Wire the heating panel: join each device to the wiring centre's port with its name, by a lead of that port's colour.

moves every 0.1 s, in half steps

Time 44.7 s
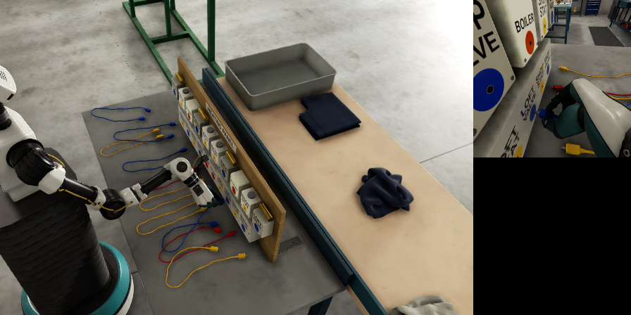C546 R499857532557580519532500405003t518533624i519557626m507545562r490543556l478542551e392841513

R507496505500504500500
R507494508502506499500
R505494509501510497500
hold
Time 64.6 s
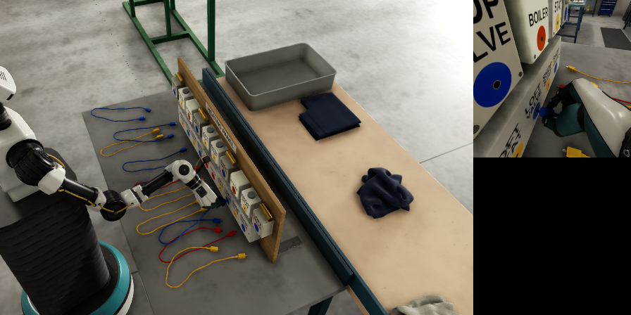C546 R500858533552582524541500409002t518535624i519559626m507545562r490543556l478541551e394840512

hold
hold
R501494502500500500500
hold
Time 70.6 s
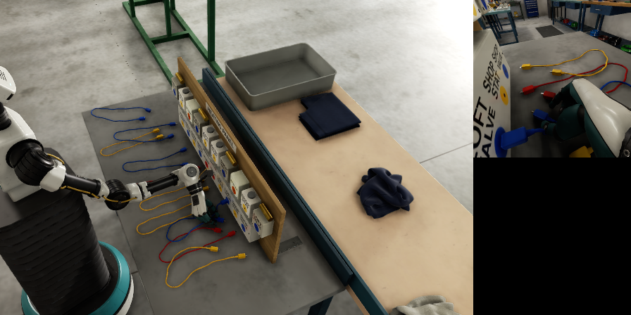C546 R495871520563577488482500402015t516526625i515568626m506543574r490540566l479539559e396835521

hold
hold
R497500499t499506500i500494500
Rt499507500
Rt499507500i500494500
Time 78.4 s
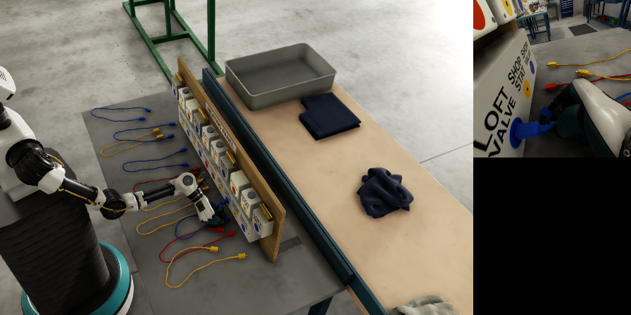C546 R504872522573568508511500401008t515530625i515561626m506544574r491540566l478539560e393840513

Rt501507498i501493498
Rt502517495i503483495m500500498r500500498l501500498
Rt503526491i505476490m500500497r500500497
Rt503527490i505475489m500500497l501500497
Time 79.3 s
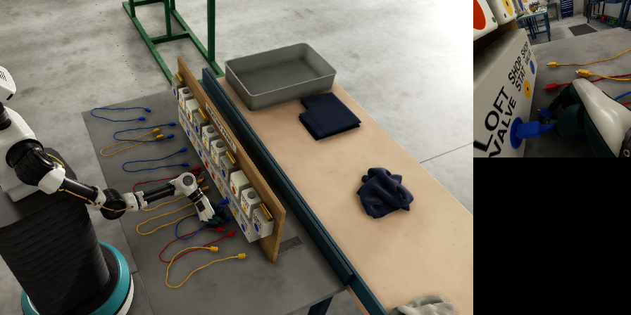C546 R504872522573568508511500401003t514532625i516558626m507544567r490540560l479540555e393840513

Rm500500497r500501497l500501498
R495500498
R485492494m500500497r500501498l500501498
R473482488
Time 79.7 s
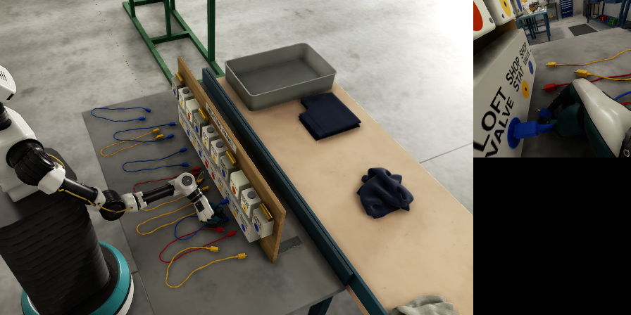C546 R503871521572569508510500401003t513533624i516558626m507544564r490541557l478541552e392841512

R462462480500498500500
R455444477501494502500m500501499r500501499l500501499
R462420480499488503500
R473406485498482505500
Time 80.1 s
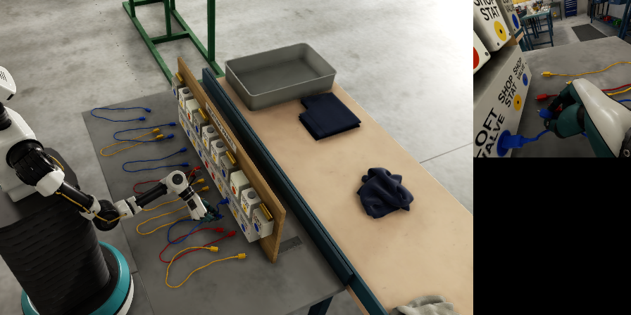C546 R496860517571569512516500401003t512533624i516558626m507545563r490542556l478542551e387845503

R485394490497480506500t505525491r499502499
R489392492498478508500
R493392495498478508500
R492394493498478508500
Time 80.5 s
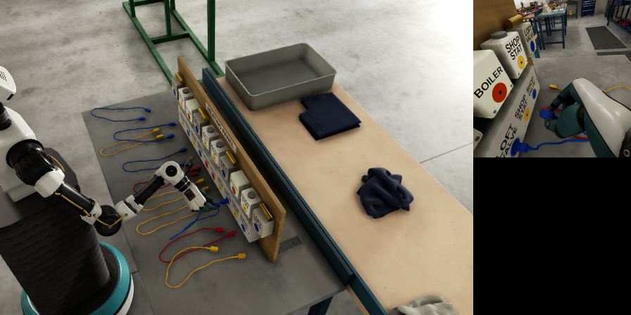C546 R494840516565573521531500405003t512533624i516558626m507545563r490543556l478542551e392842495

R493400495498478508500
R493412495497480506500
R494430497498486505500
R495446498499490503500
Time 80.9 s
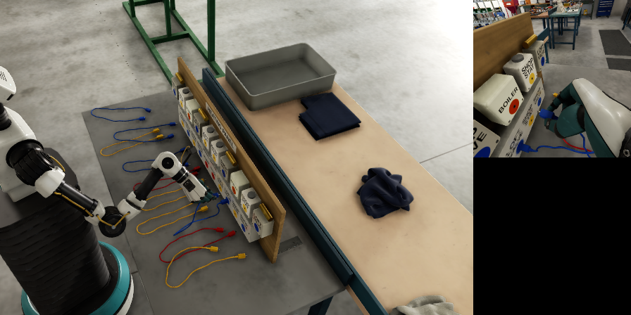C546 R493824515559576527542500409003t512533624i516558626m507545563r490543556l478542551e398836490

R497468499
hold
hold
R496498500500500500500
hold
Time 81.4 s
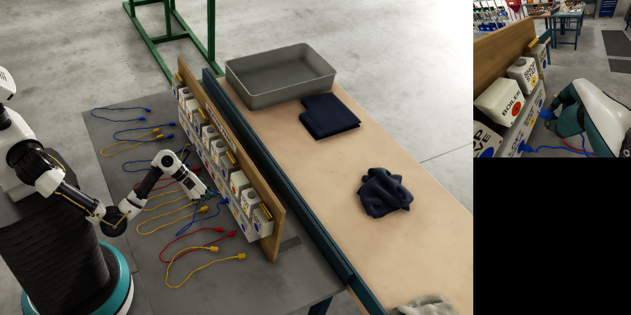C546 R493822515558577528543500410003t512533624i516558626m507545563r490543556l478542551e400834489

hold
R498496501
B499497500
B497490501
B493480502
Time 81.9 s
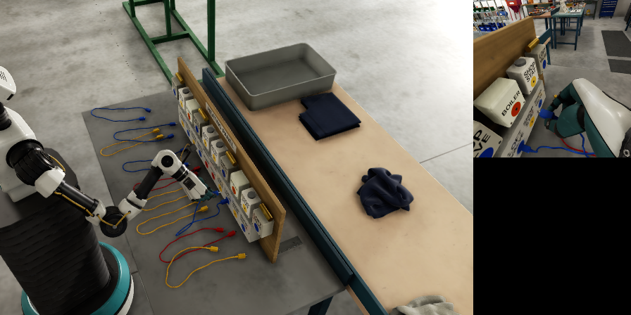C546 R493822514558577528543500410003t512533624i516558626m507545563r490543556l478542551e401834487

B490472503
R500498491 B489468503
B490470503
B492476502
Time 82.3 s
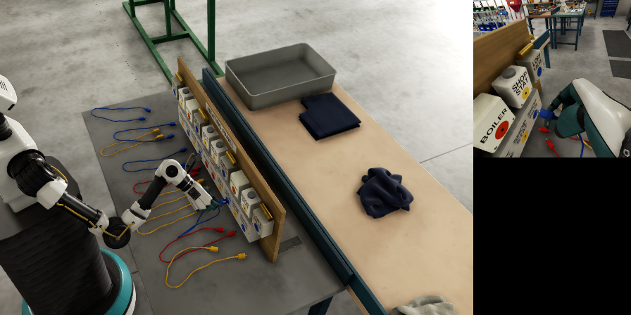C546 R499822502558577529544500410003t512533624i516558626m507545563r490543556l478542551e406834476

B496487502
hold
hold
hold
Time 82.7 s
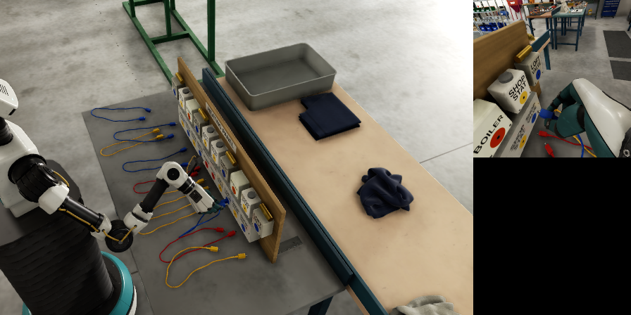C546 R499822501558577529544500410003t512533624i516558626m507545563r490543556l478542551e407835475

hold
hold
hold
hold
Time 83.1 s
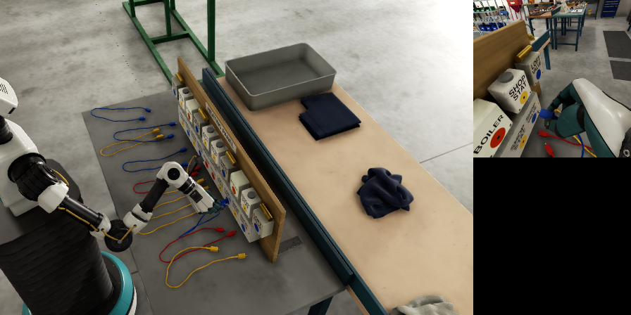C546 R500822500557577529544500410003t512533624i516558626m507545563r490543556l478542551e408834473

hold
R498496501
R504496486501502497500
R511498471
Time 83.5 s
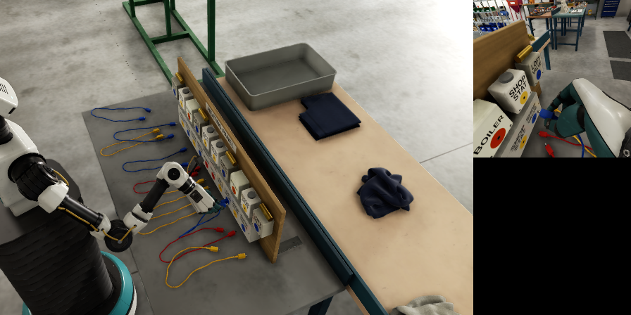C546 R500822500558576529544500410003t512533624i516558626m507545563r490543556l478542551e408834472

R519500451502504495500
R526502440503504494500
R533502427504506491500
R538500420504506491500
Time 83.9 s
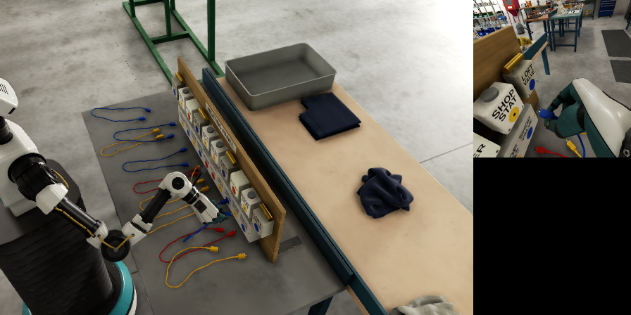C546 R506823489562573528541500409003t512533624i516558626m507545563r490543556l478542551e408828458

R544502419503506489500
R549504427504506491500
R551508456503506494500
R549510485
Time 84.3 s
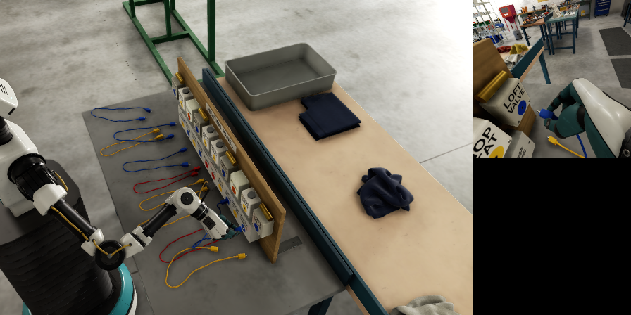C546 R516824474567569527538500407003t512533624i516558626m507545563r490543556l478542551e409821447

R539510508
R527506512499500498500
R512502509
hold
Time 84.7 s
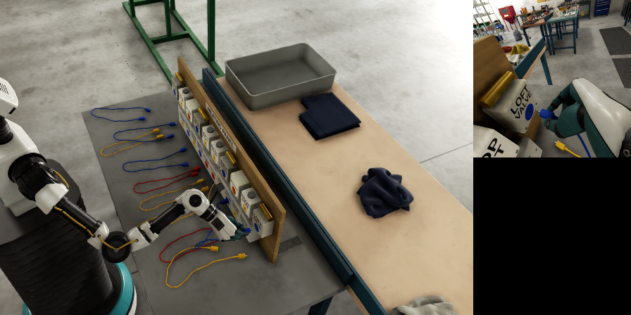C546 R523827476568568527537500407003t512533624i516558626m507545563r490543556l478542551e411824456

hold
hold
hold
R501494502500494500500
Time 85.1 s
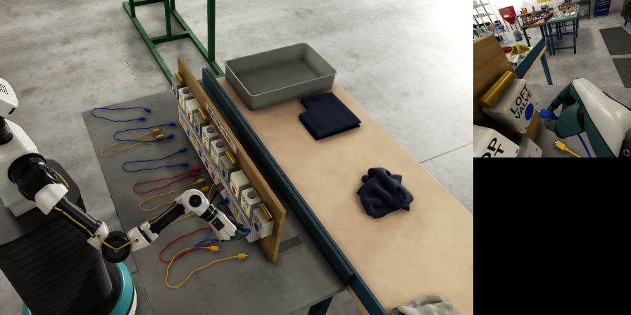C546 R523827476568568527537500407003t512533624i516558626m507545563r490543556l478542551e411824456

R504492503498488501500
R505490502497486504500
R506492503497486504500
R509494504
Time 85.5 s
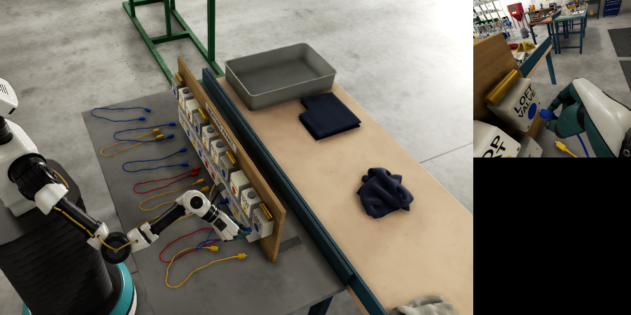C546 R524826476564570532545500411003t512533624i516558626m507545563r490543556l478542551e412822454

R510496506
R508496507
R506496506500504500500
R504496507500512500500
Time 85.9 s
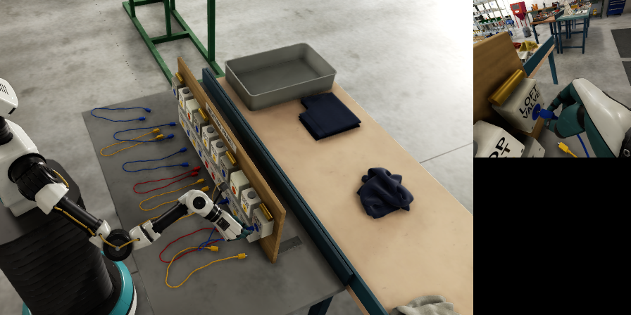C546 R526826477564570532546500411003t512533624i516558626m507545563r490543556l478542551e413822457

R505496509500516500500
R502496508500512500500
hold
hold
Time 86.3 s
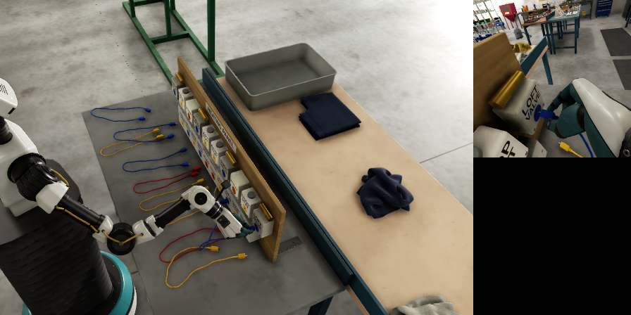C546 R527826478566570527538500408003t510533624i516558626m507545563r490543556l478542551e415824464

hold
hold
R505496509501510497500t509534485i507468483
R508498514501518497500t509536483i507466481
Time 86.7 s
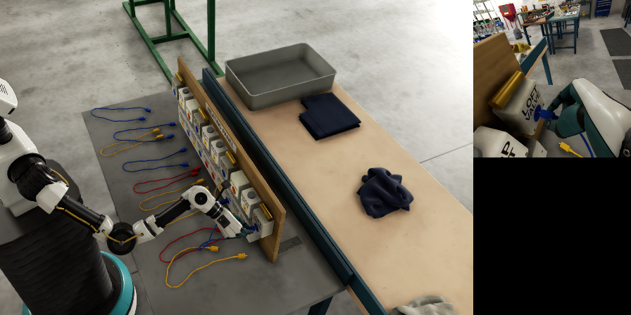C546 R527826478566570526536500407003t510534624i516557626m507545563r490543556l478542551e415824465

R512498518500522500500t510536483i507465480
R513498520500518500500t512535483
R515498519500512500500t513534484
R515502519t515533485i507465480
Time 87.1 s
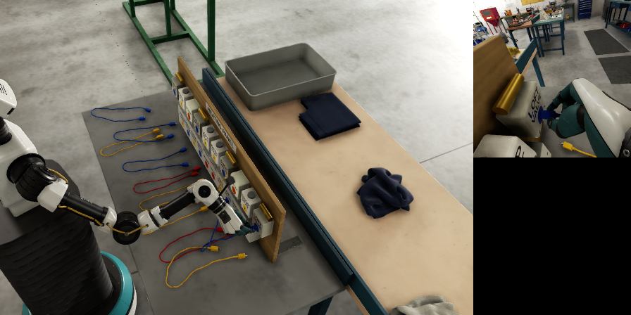C546 R529826479569570517524500403000t507536623i517558626m507545563r490543556l478542551e417823476

R513502516
hold
hold
R505498509t513524491i505472487
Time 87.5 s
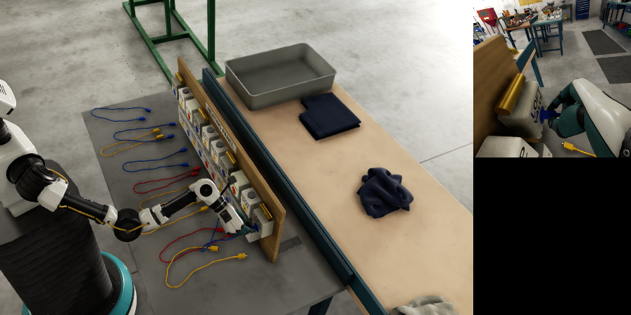C546 R529826479569571516523499403000t506537623i516559626m507545563r490543556l478542551e418822478

R501496502t505508498i502490497
R499496498t500499500i500501500
R499496498502496499500t500497500i499503500
R499496498502492499500t500495500i499504500
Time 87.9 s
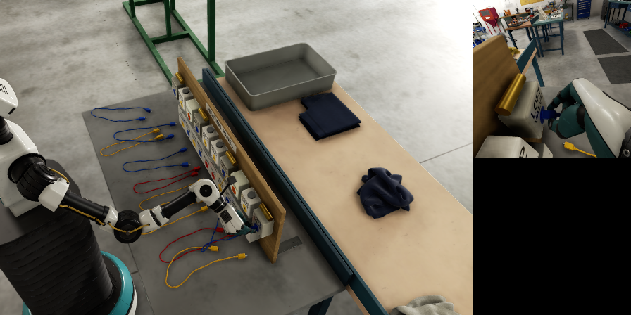C546 R529826479569570517524500403003t505535623i516562626m507545563r490543556l478542551e418823476

R495496496500490500500t505489501i499509499m500498503r500498504l501498503
R488492491499488498500t507491501i499508498m500499503l500499503
R481490490500486500500t507495501i500504499m500499507r500498507l500498505
R472486486499488503500m500500506r500500504
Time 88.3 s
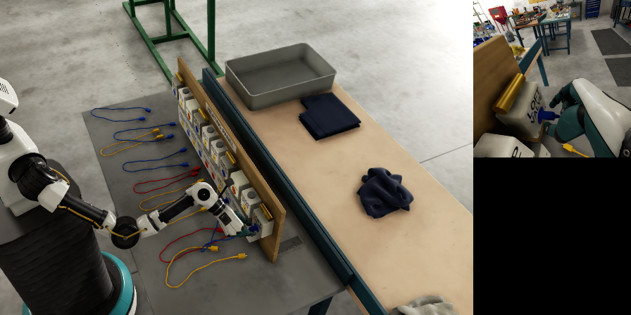C546 R528825478568570522532500405016t512525624i515569625m507544567r490541560l478540555e416823469

R466482484498490505500t503500501i500498501m499500506r500500504l500500503
R453478480498492508500m500499503l501500502
R442476482497490511500i500499500m500500502r500500502
R436480499494490510500m500500502r500500502l501500501
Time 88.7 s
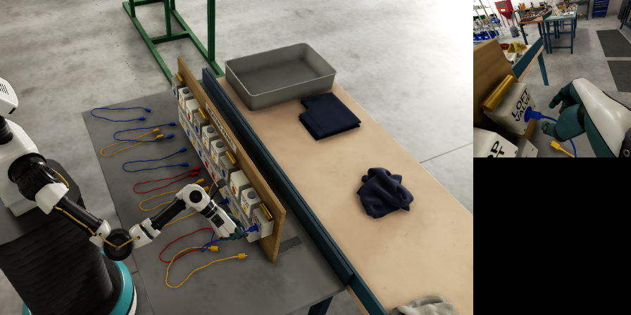C546 R520822474563574526538500407015t515525625i515568626m507543573r490541564l478540558e413821454

R440486519496488509500l500500501
R452494533r500499501
R468496534499494503500
R486498524
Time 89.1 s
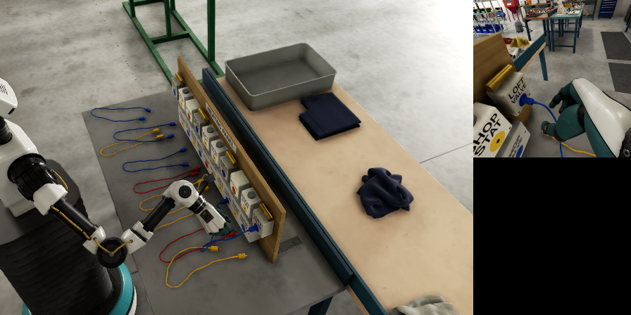C546 R510821479558577527543500410015t515525625i515568625m506543574r490540566l478540559e410820448

R495498512500498500500
hold
hold
R497494499
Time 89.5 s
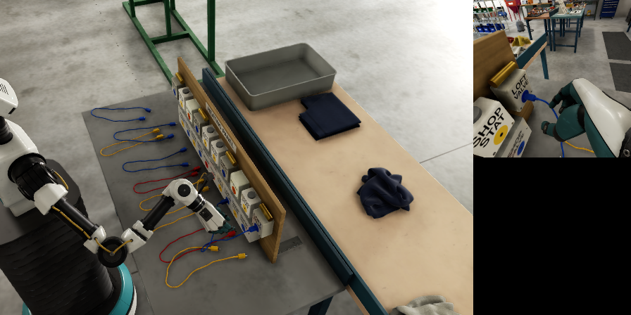C546 R510821480558577528544500410015t515525625i515568625m506543574r490540566l478540559e410821449

B500502500
B502507500
B504515500
B507524500
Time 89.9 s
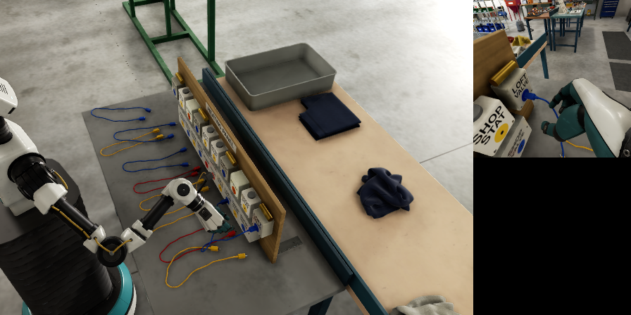C546 R509821482558577528544500410015t515525625i515568625m506543574r490540566l478540559e409820451

B509533500
B512540501
B513547501
B515553500
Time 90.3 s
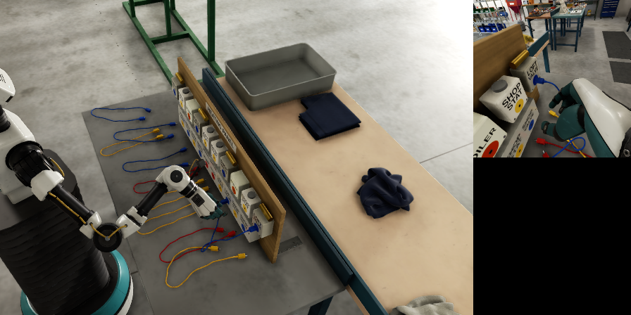C546 R501821498558576528544500410015t515525625i515568625m506543574r490540566l478540559e402821467

B516558500
B517562501
B518566501
B519569500
